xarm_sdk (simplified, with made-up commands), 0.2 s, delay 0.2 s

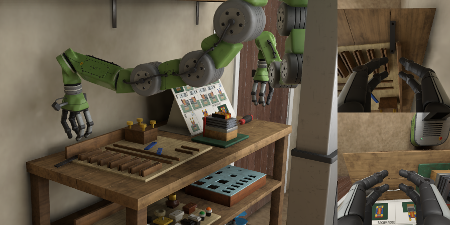R 332 -502 136, 0 0 -100, 0 100 0, 22, tips 18 -19 147, 18 19 147, -18 19 147, -18 -19 146. L 656 251 92, 1 -12 -99, 100 -4 2, 23, tips 19 19 147, 18 -20 147, -18 -20 147, -18 20 147. Base. Camera -526 1335 536, 58 -79 -22, -80 -60 2
right.set_servo_cartesian([332.2, -501.8, 135.6, -179.9, -0.1, 179.9])
right.set_gripper_position(150)
right.move_thumb(18.3, -19.1, 146.7)
right.move_index(18.4, 19.2, 146.5)
right.move_middle(-18.4, 19.0, 146.9)
right.move_ring(-18.4, -18.8, 146.4)
left.set_servo_cartesian([656.4, 251.3, 92.3, 179.1, 6.7, 87.9])
left.set_gripper_position(156)
left.move_thumb(18.7, 19.4, 146.8)
left.move_index(18.4, -19.7, 146.6)
left.move_middle(-18.4, -19.9, 146.7)
left.move_ring(-18.4, 19.8, 146.6)
base.move(0.0, 0.0, 0.0)

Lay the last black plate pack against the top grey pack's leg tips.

right.set_servo_cartesian([332.2, -501.8, 136.1, -179.8, -0.1, 179.9])
right.set_gripper_position(152)
right.move_thumb(18.3, -19.9, 146.3)
right.move_index(18.4, 19.5, 146.6)
right.move_middle(-18.4, 19.1, 146.6)
right.move_ring(-18.4, -18.9, 147.0)
left.set_servo_cartesian([656.3, 251.3, 92.3, 179.1, 6.6, 87.8])
left.set_gripper_position(159)
left.move_thumb(18.6, 19.6, 146.9)
left.move_index(18.4, -20.1, 146.7)
left.move_middle(-18.4, -20.2, 146.8)
left.move_ring(-18.4, 20.2, 146.7)
base.move(2.4, 77.1, 0.1)
